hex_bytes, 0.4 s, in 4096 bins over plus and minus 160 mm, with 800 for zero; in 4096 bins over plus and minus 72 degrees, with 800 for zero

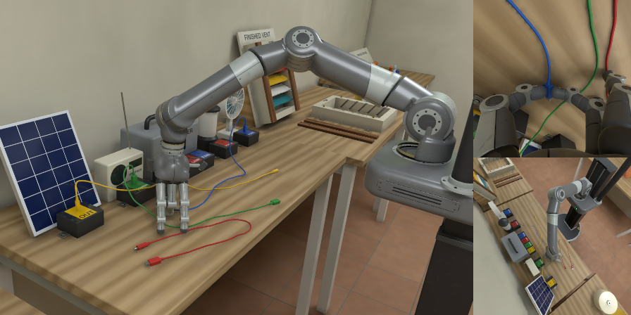R -142 635 1141, -4 100 -9, 28 -7 -96, 7, tips 0 -22 159, 30 101 173, 0 8 158, -30 98 175. Base. Camera 646, 3 37 93, 100 -9 0

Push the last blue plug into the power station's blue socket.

800800800800800800E118007818118008217ED8008C482F8008287E6800800800
